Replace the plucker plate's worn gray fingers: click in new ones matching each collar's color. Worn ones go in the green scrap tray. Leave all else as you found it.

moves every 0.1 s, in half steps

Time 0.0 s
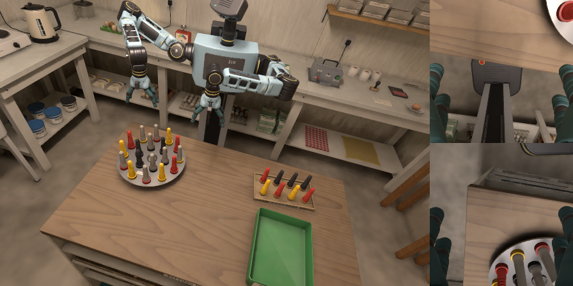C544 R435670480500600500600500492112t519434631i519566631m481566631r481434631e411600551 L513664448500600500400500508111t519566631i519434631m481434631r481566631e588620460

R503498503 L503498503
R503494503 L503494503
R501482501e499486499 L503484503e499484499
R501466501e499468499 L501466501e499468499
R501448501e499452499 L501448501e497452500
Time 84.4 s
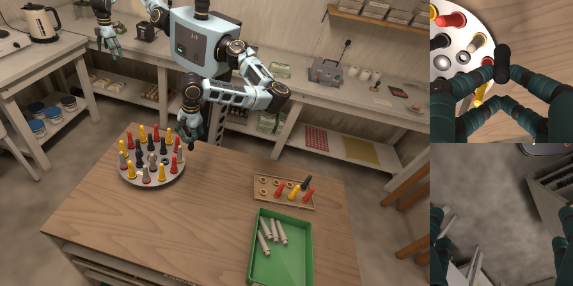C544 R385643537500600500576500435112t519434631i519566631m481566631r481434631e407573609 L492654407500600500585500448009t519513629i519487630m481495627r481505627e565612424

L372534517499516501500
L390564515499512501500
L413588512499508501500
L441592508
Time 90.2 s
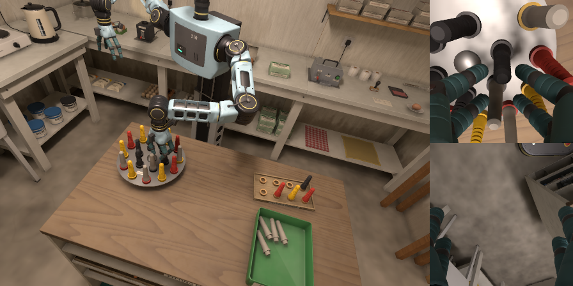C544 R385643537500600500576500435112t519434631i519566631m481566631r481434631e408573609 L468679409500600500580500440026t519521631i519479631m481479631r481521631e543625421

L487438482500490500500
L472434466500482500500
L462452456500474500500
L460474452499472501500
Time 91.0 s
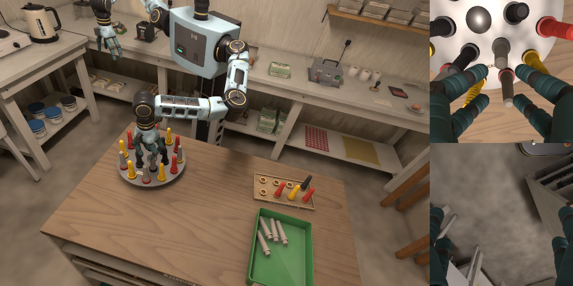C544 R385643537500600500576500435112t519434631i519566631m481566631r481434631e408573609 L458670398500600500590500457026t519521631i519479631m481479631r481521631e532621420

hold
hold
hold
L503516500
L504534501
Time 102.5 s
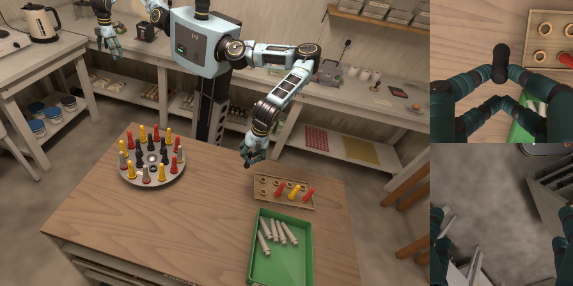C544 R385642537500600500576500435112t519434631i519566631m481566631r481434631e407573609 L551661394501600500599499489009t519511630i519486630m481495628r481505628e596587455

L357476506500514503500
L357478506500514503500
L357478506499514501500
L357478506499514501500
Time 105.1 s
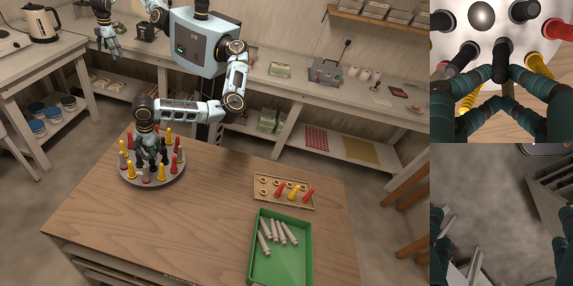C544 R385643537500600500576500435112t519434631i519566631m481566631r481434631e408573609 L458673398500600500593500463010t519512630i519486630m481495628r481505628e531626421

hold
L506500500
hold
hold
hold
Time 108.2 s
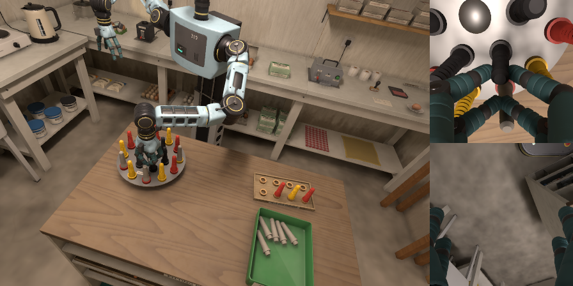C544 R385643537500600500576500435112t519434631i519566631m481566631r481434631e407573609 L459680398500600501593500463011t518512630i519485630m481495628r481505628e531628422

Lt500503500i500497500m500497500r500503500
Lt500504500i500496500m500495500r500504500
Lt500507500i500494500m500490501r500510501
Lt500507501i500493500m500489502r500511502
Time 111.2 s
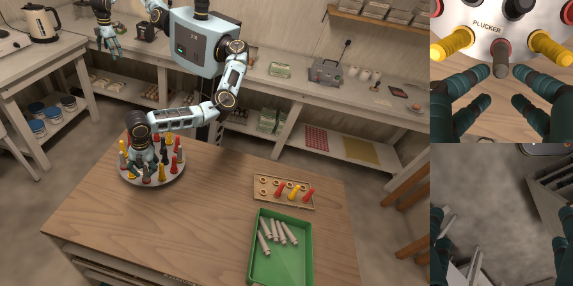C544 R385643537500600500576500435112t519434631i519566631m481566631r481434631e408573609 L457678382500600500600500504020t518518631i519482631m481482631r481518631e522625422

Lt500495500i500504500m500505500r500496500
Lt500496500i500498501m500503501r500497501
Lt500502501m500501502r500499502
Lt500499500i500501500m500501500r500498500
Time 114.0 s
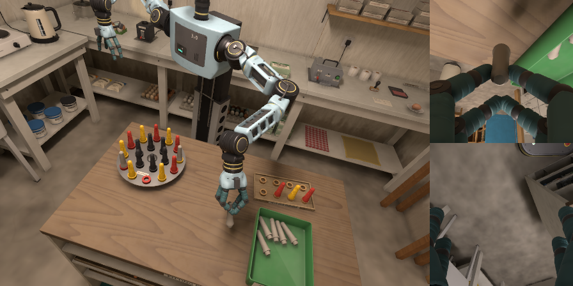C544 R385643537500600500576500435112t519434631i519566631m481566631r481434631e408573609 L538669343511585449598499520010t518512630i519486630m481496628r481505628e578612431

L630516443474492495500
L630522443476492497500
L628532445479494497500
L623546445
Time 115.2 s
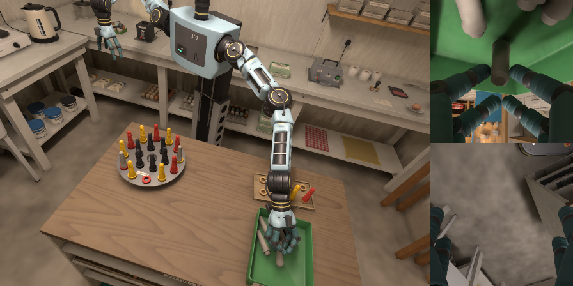C544 R385643537500600500576500435112t519434631i519566631m481566631r481434631e408573609 L580689323517574435597500525020t518517630i519481631m481490628r481510628e574621430

Lt500505500i500498500m500489502r500510502
Lt500502500r500507501
L500498503i500501500m500496501r500504501
Lm500497501r500503501
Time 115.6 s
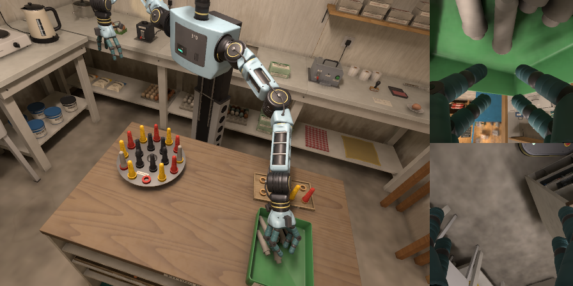C544 R385643537500600500576500435112t519434631i519566631m481566631r481434631e408573609 L580689322517574435597500525027t518522630i519478631m481481630r481519630e573621430

L500484506t500500501
L502462510501500501500
L508444529507500501500
L516440562516500504500
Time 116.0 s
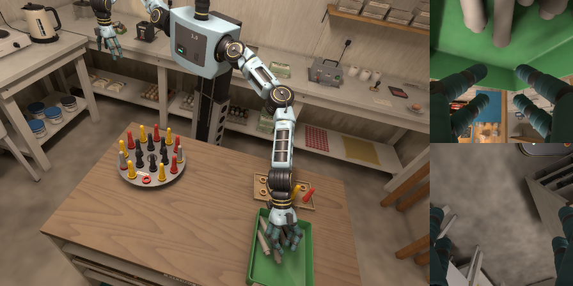C544 R385643537500600500576500435112t519434631i519566631m481566631r481434631e408573609 L580685324517575436597500526027t518522631i519478631m481479631r481521631e577618431

L524446591527502506500
L528458608536502509500
L528468611541502511500
L525478608546502513500
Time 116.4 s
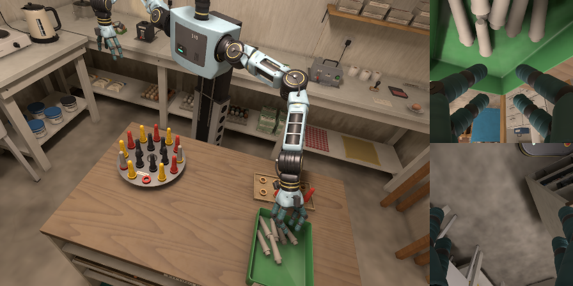C544 R386642537500600500576500435112t519434631i519566631m481566631r481434631e407573609 L584677339514585449597500525027t518522631i519478631m481479631r481521631e587604438

L525484602547502514500e524456530
L523488601547502514500e519468526
L525492602546502513500e519478526
L528496608546502513500e518478528
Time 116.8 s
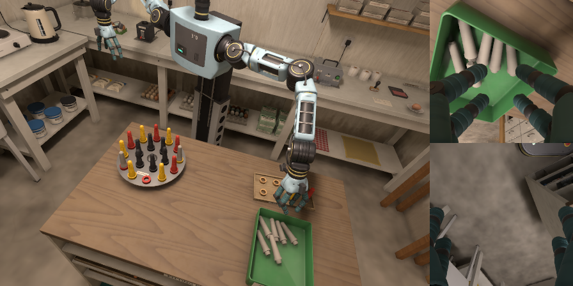C544 R385643537500600500576500435112t519434631i519566631m481566631r481434631e407573609 L588676356507596472597500524027t518522631i519478631m481479631r481521631e591597444

L527500609543500513500e516478526
L528502608539500511500e515474528
L522506594531500510500e511474524
L518508574524500506500e508480521
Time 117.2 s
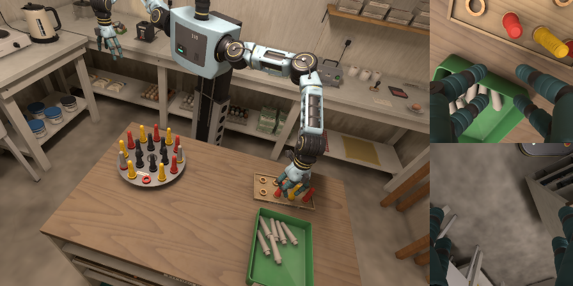C544 R385643537500600500576500435112t519434631i519566631m481566631r481434631e407573609 L593676374501600493597500524027t518522631i519478631m481479631r481521631e594593448

L512508552
hold
hold
hold
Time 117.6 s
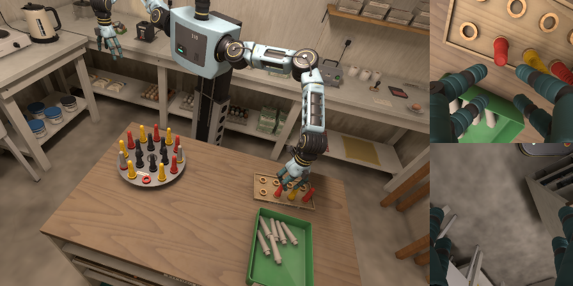C544 R385642537500600500576500435112t519434631i519566631m481566631r481434631e407573609 L594677380500600499597500524027t518522631i519478631m481479631r481521631e594591450

hold
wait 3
L497498503
hold
hold
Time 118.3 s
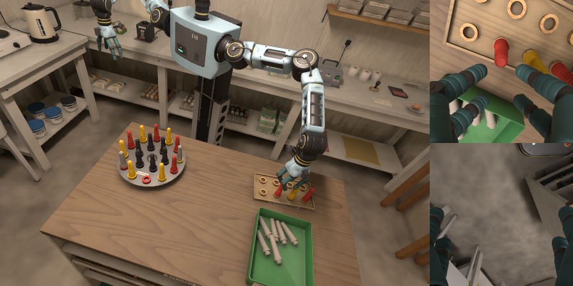C544 R385642537500600500576500435112t519434631i519566631m481566631r481434631e407573609 L594677380500600500597500524027t518522631i519478631m481479631r481521631e594591450

hold
hold
hold
Le509518508
Le513528512
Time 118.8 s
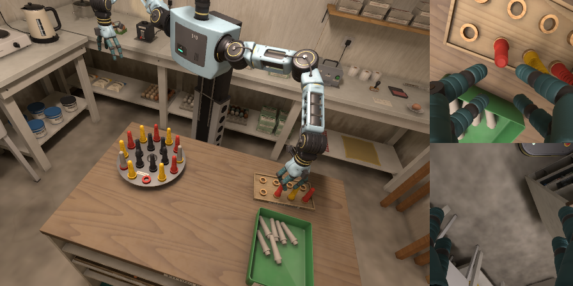C544 R385643537500600500576500435112t519434631i519566631m481566631r481434631e407573609 L594677380500600500597500524027t518522631i519478631m481479631r481521631e595591450

Le516540515
Le515542514
Le512540511
Le510540510
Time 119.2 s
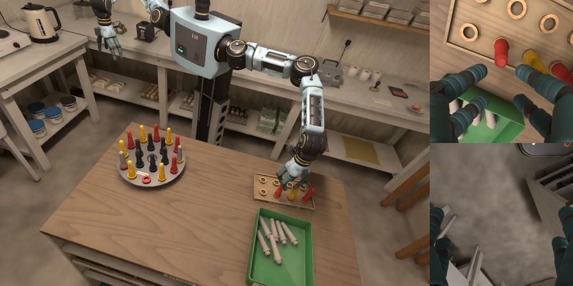C544 R386642537500600500576500435112t519434631i519566631m481566631r481434631e407573609 L594677380500600500597500524027t518522631i519478631m481479631r481521631e597598453

Le509538511
Re499502501 Le507542510
Le505542510
Re500498500 L500498503e503544508
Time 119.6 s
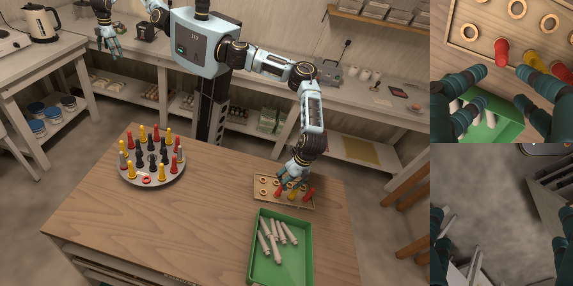C544 R385643537500600500576500435112t519434631i519566631m481566631r481434631e407574609 L594677380500600500597500524027t518522631i519478631m481479631r481521631e598604455

Le502546507
hold
hold
hold
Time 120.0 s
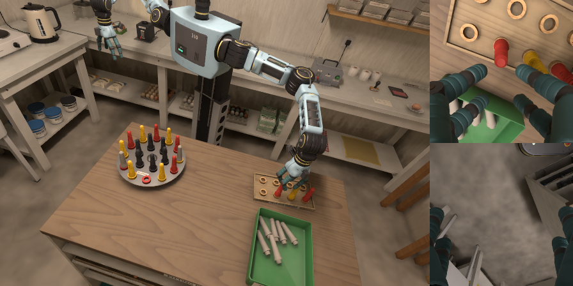C544 R385642537500600500576500435112t519434631i519566631m481566631r481434631e407573609 L594677380500600500597500524027t518522631i519478631m481479631r481521631e599610456

hold
hold
L500516503
L500532503
L500546503
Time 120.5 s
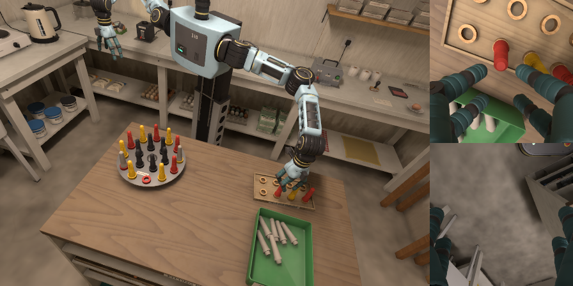C544 R385643537500600500576500435112t519434631i519566631m481566631r481434631e407573609 L594681380500600500597500524027t518522631i519478631m481479631r481521631e599610455

L500546503t500493500i500505500m500506500r500494500
L500536503t500495499i500504499m500504499r500496499
L500524503t500488496i500517494m500518494r500483494e497508492
L500512503t500495500i500504500m500505500r500496500
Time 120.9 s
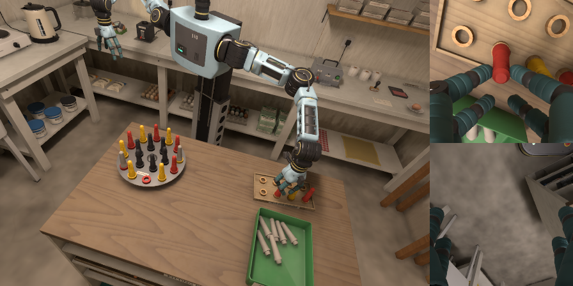C544 R385642537500600500576500435112t519434631i519566631m481566631r481434631e407573609 L594686380500600500597500524014t518515630i519484630m481485630r481515630e598610454

Lt500502501i500497502r500498502
Lm500499503r500501503
Lt500498499i500502499m500500501r500500501
Lt500486495i500519492m500517492r500483492
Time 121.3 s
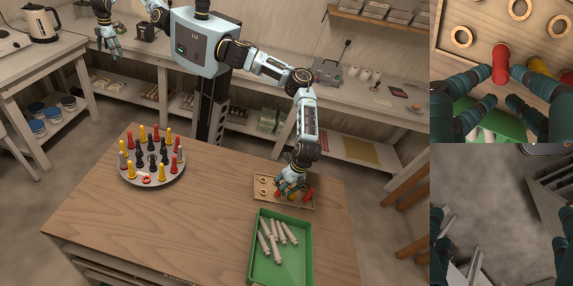C544 R385642537500600500576500435112t519434631i519566631m481566631r481434631e407573609 L594687380500600500597500524015t518515631i519484631m481489631r481512631e598611454

Lt500476489i500533482m500530481r500470481
L499484501t500474485i500538475m500533475r500467475
L499458501m500529478r500471478
L480434504t500475486m500529478
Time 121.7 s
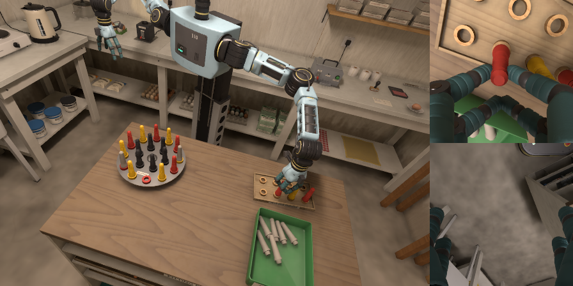C544 R385642537500600500576500435112t519434631i519566631m481566631r481434631e407573609 L594684380500600500597500524009t518511629i519485630m481495628r481505628e598611455

L449422505500502500500i500538475
L412428503
L385440503501504501500e494498489
L370454502
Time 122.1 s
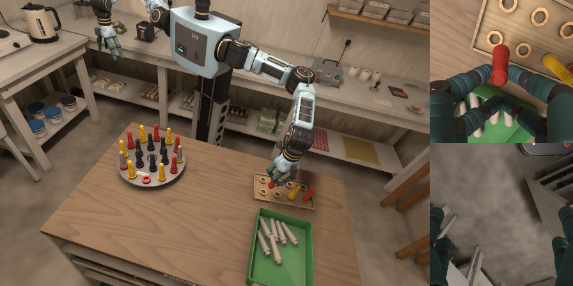C544 R386643537500600500576500435112t519434631i519566631m481566631r481434631e407573609 L580672381500600500597500523009t518511629i519485630m481495628r481505628e599609455

L363460503501504501500
L363464503500504500500
L361466505500504500500
L361466505501504501500
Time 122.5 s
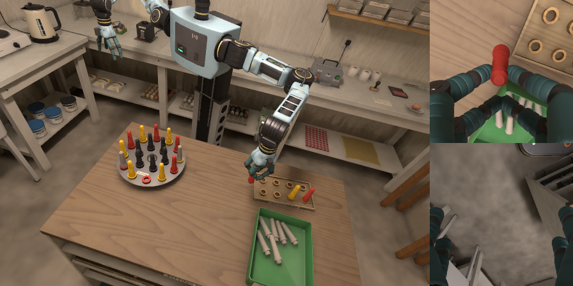C544 R385643537500600500576500435112t519434631i519566631m481566631r481434631e407573609 L557667381501600500598500521009t518511629i519485630m481495628r481505628e595608449

L359468505500506503500
L361468505
L361470505499506501500
L361470505501506501500
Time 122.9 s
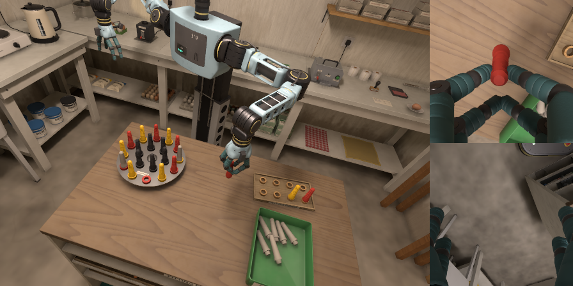C544 R385643537500600500576500435112t519434631i519566631m481566631r481434631e407573609 L537662381500600500598500518009t518511629i519485630m481495628r481505628e587605439

L361472505
L361474505501506501500
L361474505e414474442
L361476505499506501500e406470445
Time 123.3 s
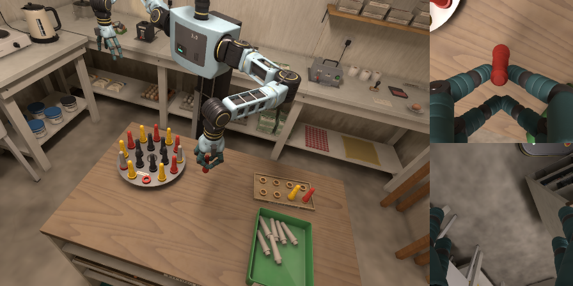C544 R385643537500600500576500435112t519434631i519566631m481566631r481434631e407573609 L511658382500600501599500515009t518511629i519485630m481495628r481505628e574602428

L361476505
L361476505499506501500
L361478505
L360482504499504501500
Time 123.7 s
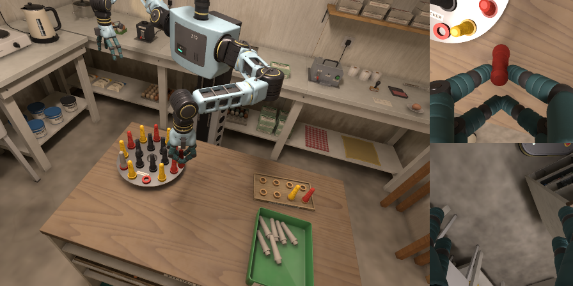C544 R385643537500600500576500435112t519434631i519566631m481566631r481434631e408573609 L488654382500600500599500512009t518511629i519485630m481495628r481505628e557597421

L360488504499504501500
L366506503499504501500
L376536504
L397566505
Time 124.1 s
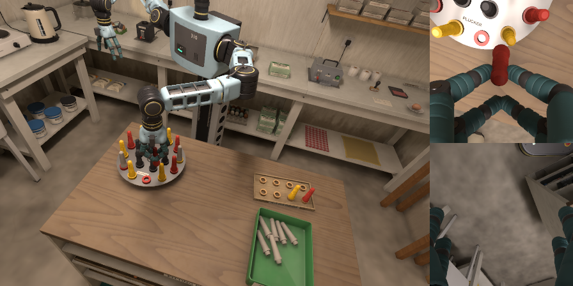C544 R385643537500600500576500435112t519434631i519566631m481566631r481434631e408573609 L465656383501600501599499510009t518511629i519485630m481495628r481505628e536597418

L421588503499502501500
L449590502
L473578500
L492556500
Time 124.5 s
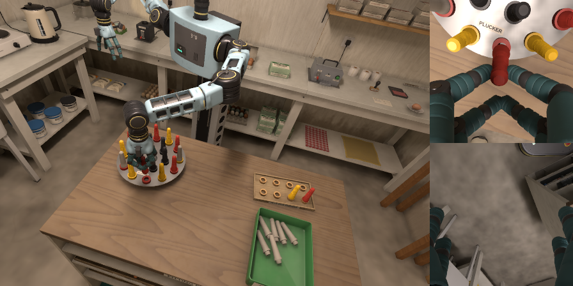C544 R385643537500600500576500435112t519434631i519566631m481566631r481434631e408573609 L456670383501600500600499510009t518511630i519485630m481495628r481505628e524603419

hold
L504514501
hold
hold
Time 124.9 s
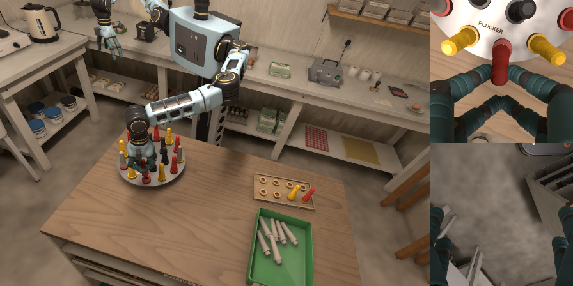C544 R385643537500600500576500435112t519434631i519566631m481566631r481434631e408573609 L456673383500600500600500510010t518511630i519485630m481495628r481505628e523605419

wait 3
L504498501
L506498500
hold
Lt500476487i500539474
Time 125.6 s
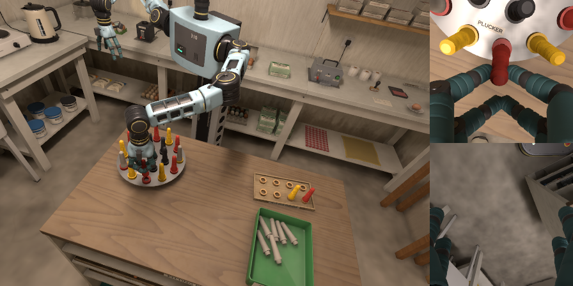C544 R385643537500600500576500435112t519434631i519566631m481566631r481434631e408573609 L457673383500600500600500510010t518511630i519485630m481495628r481505628e523605419

hold
hold
L503508500
L503516500
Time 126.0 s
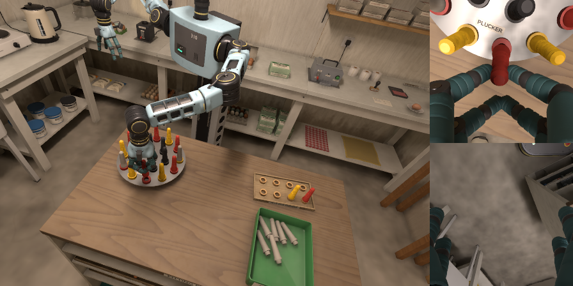C544 R385643537500600500576500435112t519434631i519566631m481566631r481434631e408573609 L457673383500600500600500510010t518511630i519485630m481495628r481505628e523605419

L503524500
L503526500
L503524500
L501520501
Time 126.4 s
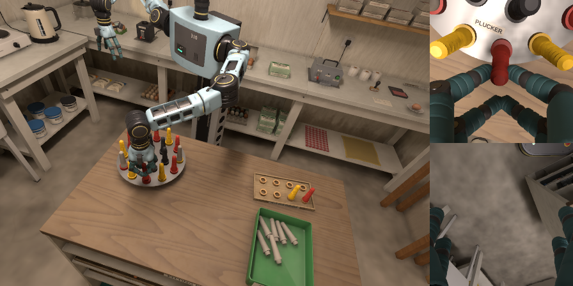C544 R385643537500600500576500435112t519434631i519566631m481566631r481434631e408573609 L457678383500600500600500510010t518511630i519485630m481495628r481505628e523607419

L503514503
hold
hold
hold
hold
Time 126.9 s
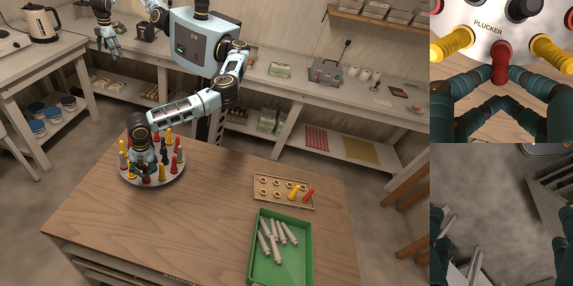C544 R385643537500600500576500435112t519434631i519566631m481566631r481434631e408573609 L457679383500600500600500510010t518511630i519485630m481495628r481505628e522608419

L503508500t501472483i500543467m500534472r500467472
L504516498i500544465m500534470r500466470
L506524497t500471482
L506528497m500534470r500465470
